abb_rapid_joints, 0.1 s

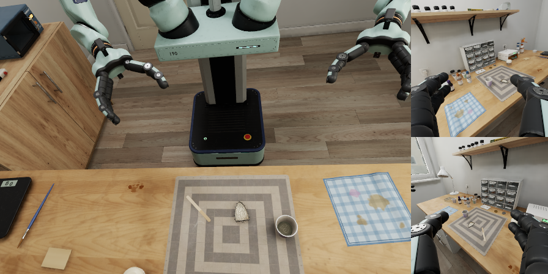R joints 13 19 -4 135 101 59 -90, 616 -176 319, 76 60 -25, 60 -80 -10, 132, tips 0 -78 177, 15 77 179, -15 77 179. L joints 40 20 -6 127 77 75 -100, 582 398 294, 87 -45 -19, -48 -87 -10, 132, tips 0 79 177, 15 -76 178, -15 -76 178. Torso joints 532. Camera 1044 85 744, -57 -14 -81, -5 99 -14
T_ROB_R: MoveAbsJ [12.6,18.9,-4.4,134.6,100.5,58.6,-89.8], vmax, fine, tool0;
T_ROB_R: g_MoveTo 132.3;
T_ROB_R: Set_thumb [0.0,-78.3,177.1];
T_ROB_R: Set_index [15.2,76.6,178.6];
T_ROB_R: Set_middle [-15.2,76.5,178.6];
T_ROB_L: MoveAbsJ [40.0,19.7,-6.3,126.8,76.8,74.8,-99.9], vmax, fine, tool0;
T_ROB_L: g_MoveTo 132.3;
T_ROB_L: Set_thumb [0.0,78.5,177.0];
T_ROB_L: Set_index [15.2,-76.3,178.5];
T_ROB_L: Set_middle [-15.2,-76.3,178.5];
Set_torso [532.0];

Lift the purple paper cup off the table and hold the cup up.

T_ROB_R: MoveAbsJ [7.7,23.7,-4.4,128.0,104.0,47.0,-84.1], vmax, fine, tool0;
T_ROB_R: g_MoveTo 118.4;
T_ROB_R: Set_thumb [0.0,-72.3,176.1];
T_ROB_R: Set_index [15.2,66.6,177.7];
T_ROB_R: Set_middle [-15.2,66.6,177.7];
T_ROB_L: MoveAbsJ [35.7,25.1,-5.3,123.8,82.6,69.5,-99.6], vmax, fine, tool0;
T_ROB_L: g_MoveTo 117.8;
T_ROB_L: Set_thumb [0.0,72.5,177.0];
T_ROB_L: Set_index [15.2,-65.3,178.5];
T_ROB_L: Set_middle [-15.2,-65.3,178.5];
